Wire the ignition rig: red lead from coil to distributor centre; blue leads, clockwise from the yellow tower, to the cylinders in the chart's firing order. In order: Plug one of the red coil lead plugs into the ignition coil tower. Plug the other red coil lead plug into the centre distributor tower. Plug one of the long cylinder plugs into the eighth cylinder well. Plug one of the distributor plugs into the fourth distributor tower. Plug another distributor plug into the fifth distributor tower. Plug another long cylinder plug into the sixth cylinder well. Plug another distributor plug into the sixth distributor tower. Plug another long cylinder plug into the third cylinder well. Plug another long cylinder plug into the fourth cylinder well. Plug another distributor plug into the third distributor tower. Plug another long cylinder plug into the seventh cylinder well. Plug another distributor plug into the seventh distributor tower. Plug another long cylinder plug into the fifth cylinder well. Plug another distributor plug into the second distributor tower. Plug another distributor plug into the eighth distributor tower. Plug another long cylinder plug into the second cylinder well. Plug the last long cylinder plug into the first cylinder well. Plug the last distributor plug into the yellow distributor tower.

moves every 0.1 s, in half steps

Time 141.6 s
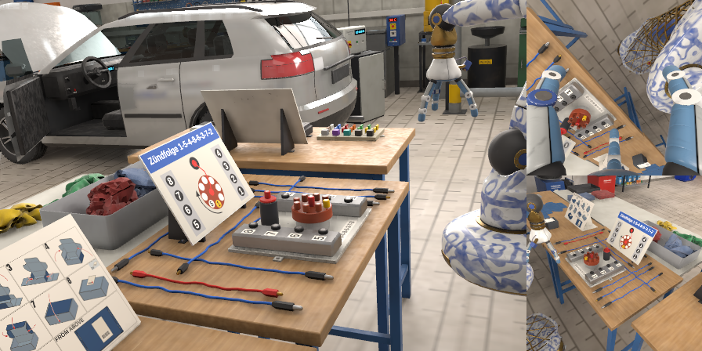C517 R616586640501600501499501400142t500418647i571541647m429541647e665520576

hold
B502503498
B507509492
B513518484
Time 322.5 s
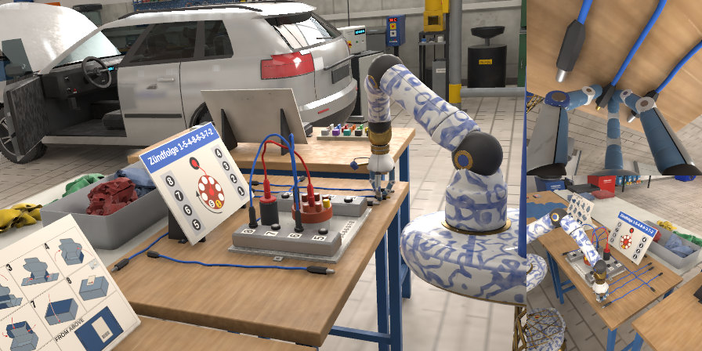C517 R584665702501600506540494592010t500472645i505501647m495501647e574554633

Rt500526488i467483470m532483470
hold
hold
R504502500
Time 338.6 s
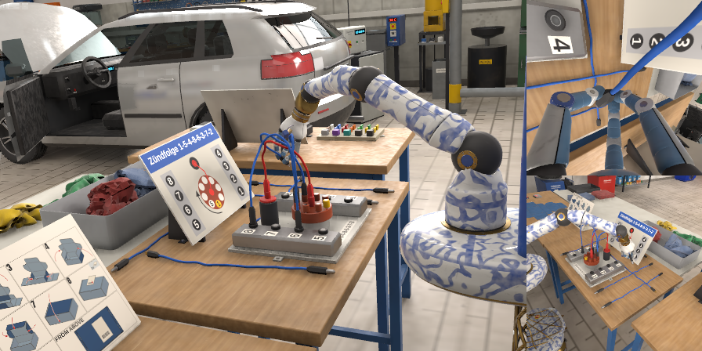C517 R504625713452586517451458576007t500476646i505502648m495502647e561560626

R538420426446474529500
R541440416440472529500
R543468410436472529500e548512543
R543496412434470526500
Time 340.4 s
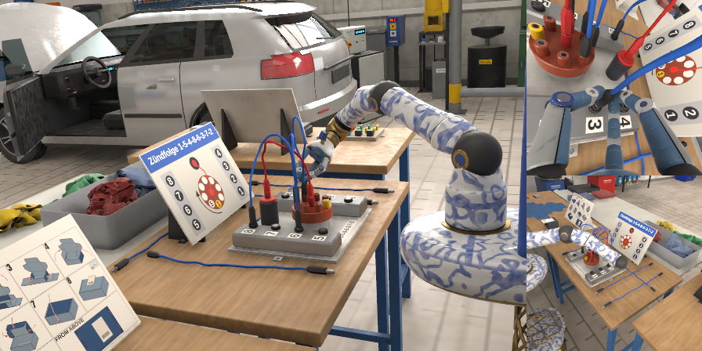C517 R518637682437553444433497574007t500476646i505502648m495502647e576573644

R500508500
R500508500
R500508500
R502508500
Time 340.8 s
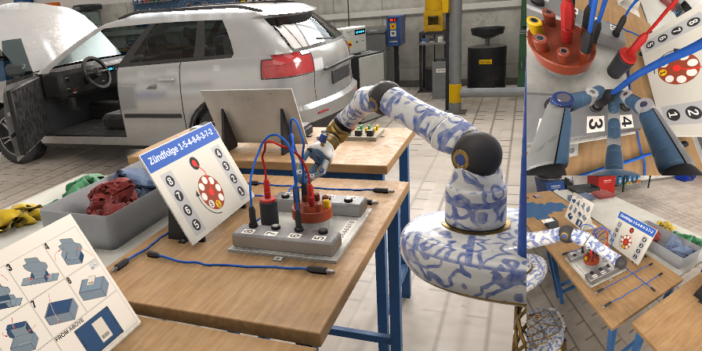C517 R517639682437554444433497574007t500476646i505502648m495502647e576574644

R502508500
hold
Rm530483474
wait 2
R500504500t500526487i467481470m532482471
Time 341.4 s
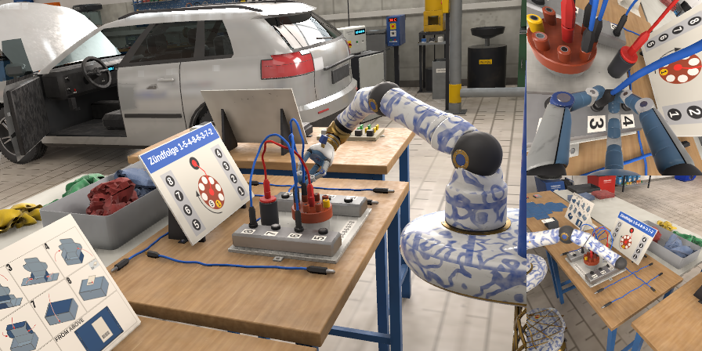C517 R518639682437554444433497574007t500476646i505502648m495503647e576574644

R500508500502500502500i466481469m533481470
R500512500t500526486
R498514500502500502500
R498514500502500500500
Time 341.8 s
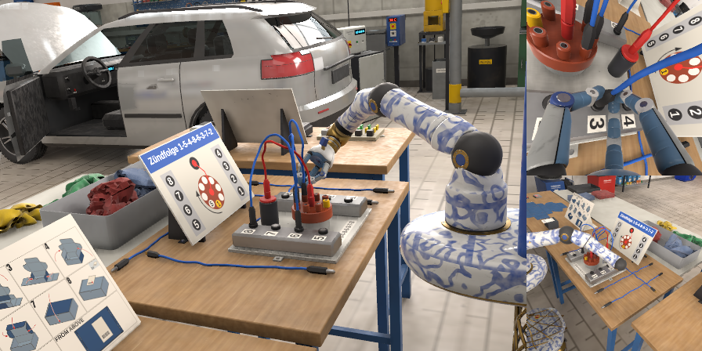C517 R518641682436553445433495574007t500477646i505503648m495503647e576575644

R500516500
R500518500i466481468
R500520500
R500522500
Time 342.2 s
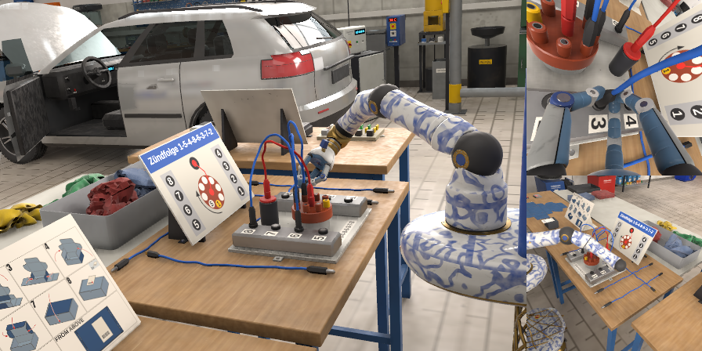C517 R518643681436553445433496574007t500477646i505503648m496503647e576576644

R500520500
R500520500
hold
R498520500
hold
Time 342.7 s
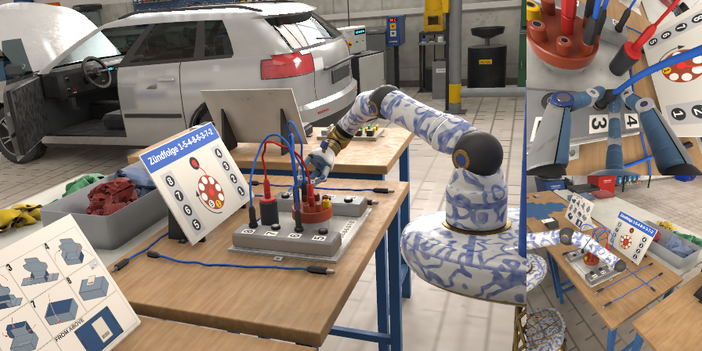C517 R518643681436553445433496574007t500477645i506503648m497503647e576577645

hold
R498514500t500517492i475486481m522486482
R498508500t500504499i493496497m506496497e490502497
R498504500t500499500i501500500m499500500
R500498500t500499500i501501500m499501500
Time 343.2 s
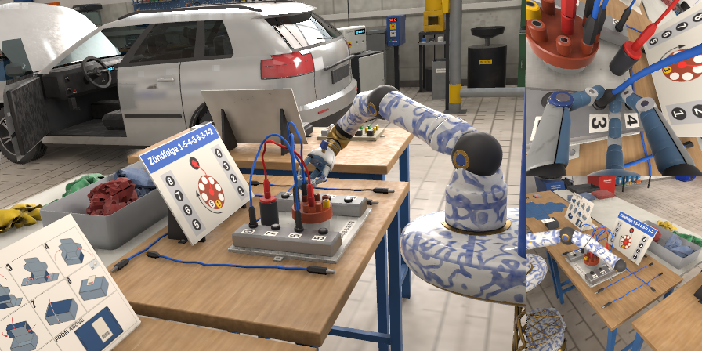C517 R518643682436554445433496574011t500475646i508504649m495504648e575577644

R504488504t500499499i501501499m498501499
R512476509t500498500i501501499
R519456513504504496500t500493500i506503499m493503499
R523438515511510489500t500486500i515509498m483509499
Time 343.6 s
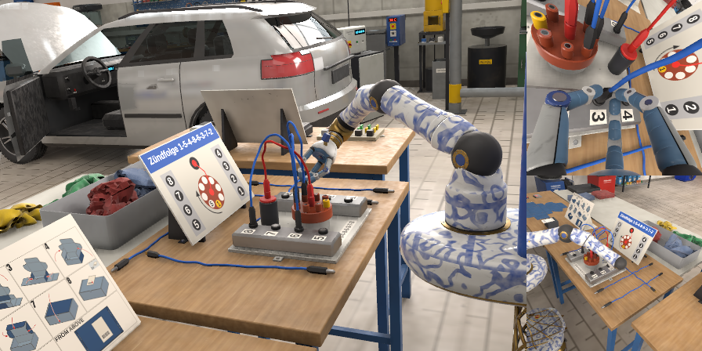C517 R521637684436556448434495575019t500470646i511506648m491506647e577573644

R523420513519520479500t500489501i516510499m482510500
R522408509528528467500t500495501m486507500
R518402501530534460500t500501501i507504500
R512400497531538454500t500503500
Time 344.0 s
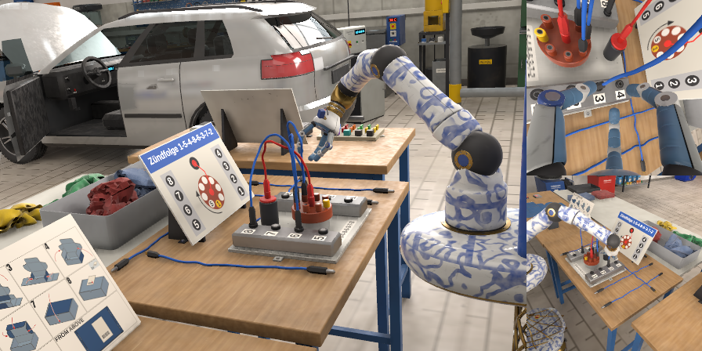C517 R525618686444579475451494587047t500463647i525515647m476514647e575548628

R508398494529542447500t500504500e472418386
R508396492525544445500t500505500e466446396
R513396487521548443500t500505500
R523396481515552443500t500505500
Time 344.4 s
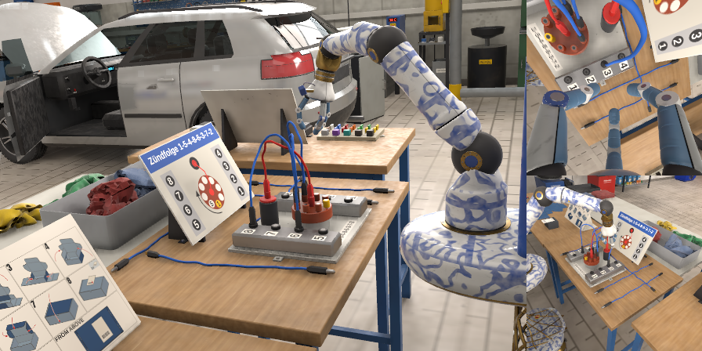C517 R530596685477597504481492598044t500469647i526515647m475514647e570534606

R548404469509556450500
R576418458502560460500i499500500
R601448449499558476500
R613478444499554490500
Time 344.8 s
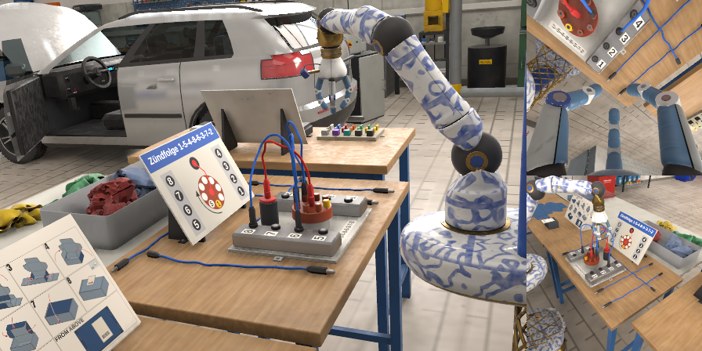C517 R548581675502600510522490597042t500471647i525515647m475514647e571528594

R611494444498544496500e556454435
R597498451498534496500
R568502466498522496500
R541502478498512498500
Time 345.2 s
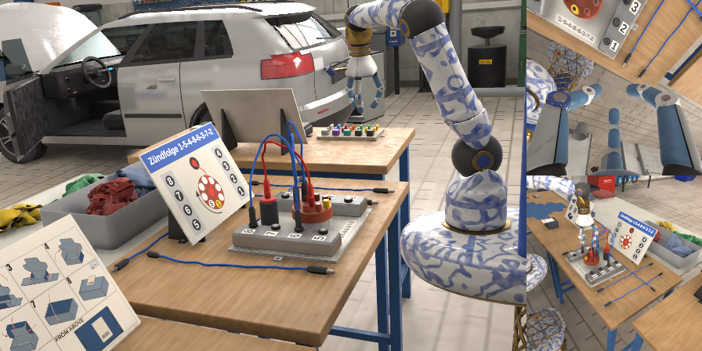C517 R566581666504600509542490590042t500471647i525515647m475514647e584520582

R519500489498506498500
R506500496
hold
hold
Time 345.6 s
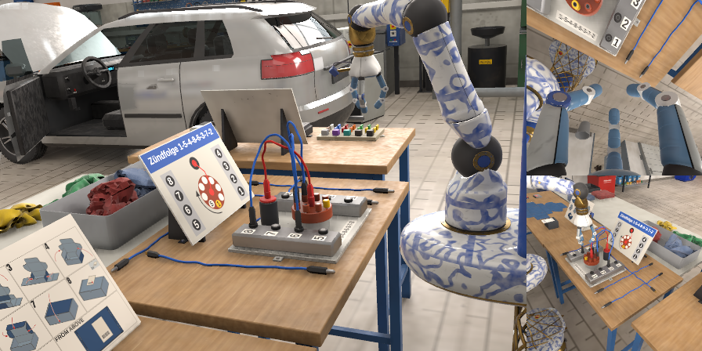C517 R568582665505600508544491589042t500471647i525515647m475514647e586519581

B500499500
B504491500
B510478500
B516465500
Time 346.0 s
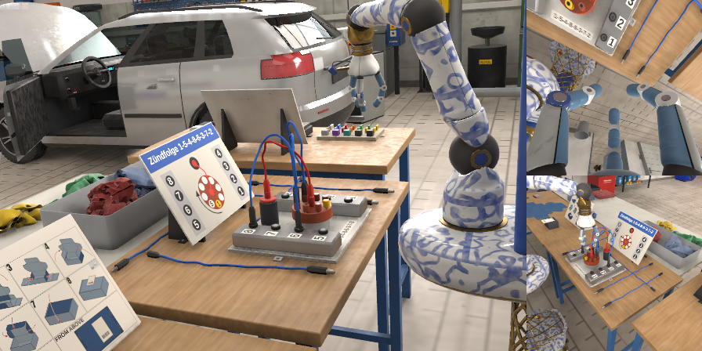C517 R568581672505600508544490589042t500471647i525515647m475514647e586519586

R500502506 B520457500
B520455501
B517461501
B513472500
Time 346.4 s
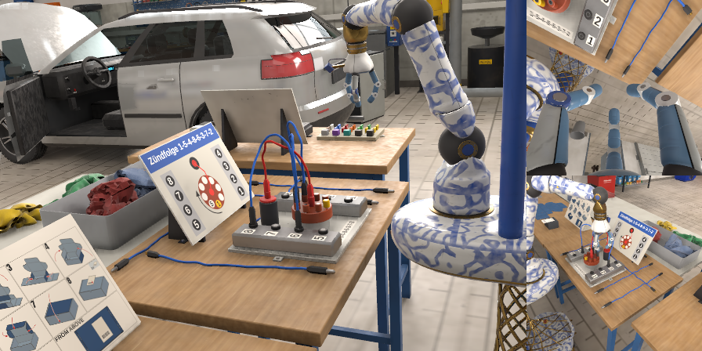C517 R568582692505600507543491590042t500471647i525515647m475514647e585519606

B507486500
hold
hold
hold
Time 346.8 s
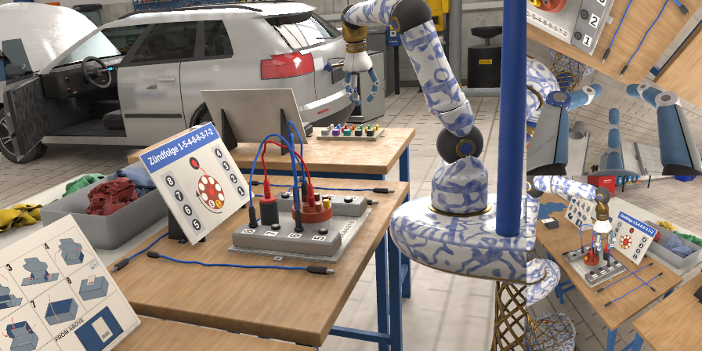C517 R568581693505600508543491590042t500471647i525515647m475514647e585519610

hold
hold
hold
hold
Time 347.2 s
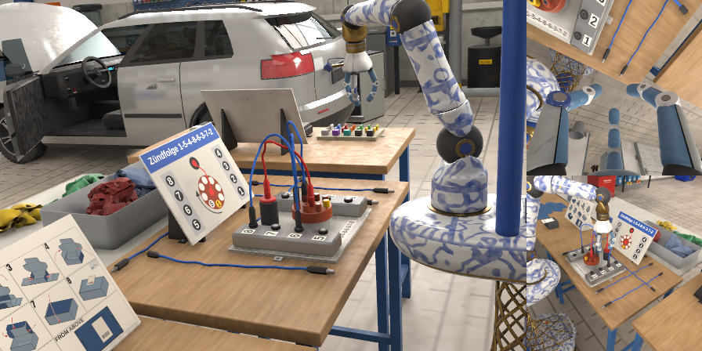C517 R568582694505600508543491590042t500471647i525515647m475514647e585519610

R500520500
R500544500
R500578502
R500608504
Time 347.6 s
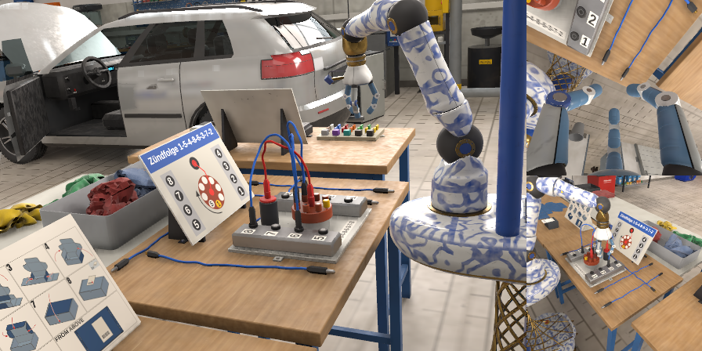C517 R567594694506600507543491590042t500471647i525515647m475514647e583520611

R500624504
R500630502
R502632502
R502632502e448534533
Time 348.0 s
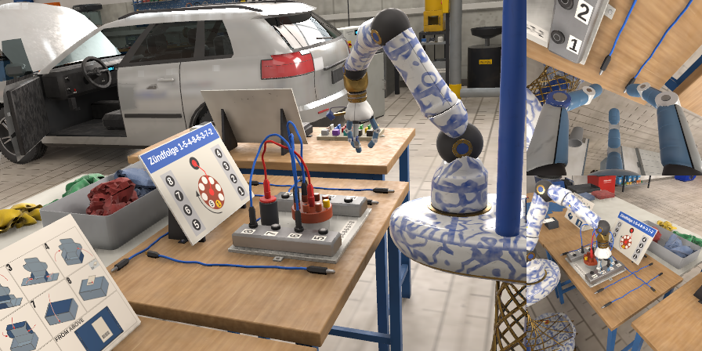C517 R567623695506600507543491590042t500471647i525515647m475514647e574525616

R502632502e448540539
R500630502502500502500
R502618504
R504600502
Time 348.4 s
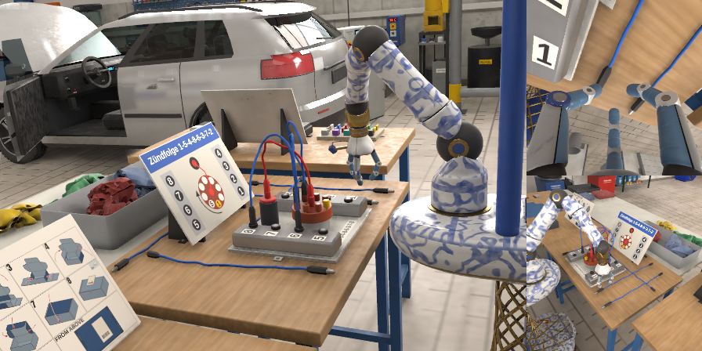C517 R567650695505600507543491590042t500471647i525515647m475514647e563534626

R502572502
R502546502
R500522500
hold
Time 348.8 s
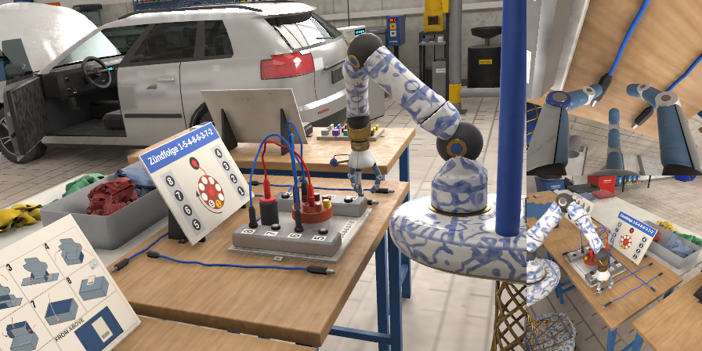C517 R568659695505600507543491590042t500471647i525515647m475514647e561539632

hold
hold
Rt500493500i492495500m509495500
Ri493495501m507496501
Ri493495501m507496501
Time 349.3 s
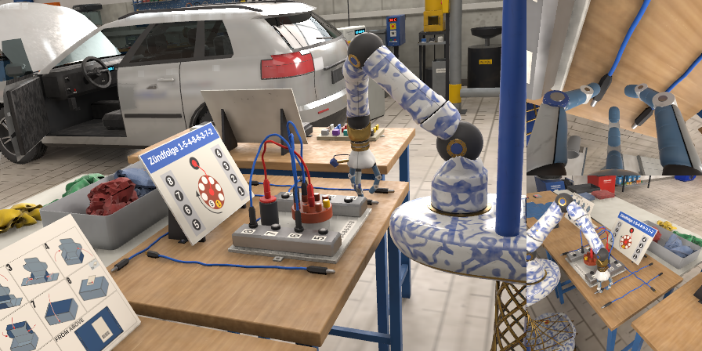C517 R567658695505600508543491590038t500466647i520512647m480512647e561539632

Ri491495500m509495500
Ri493496499m507496499
hold
hold
